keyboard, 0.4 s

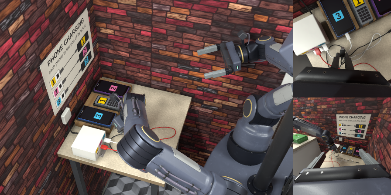R 213 815 928, -96 25 -9, -11 -7 99, 110. L -88 1073 826, -21 95 23, 75 0 66, 16. Camera 1997, 0 73 68, 100 0 0

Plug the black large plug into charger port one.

L> a29 f12 s73 q23 x15
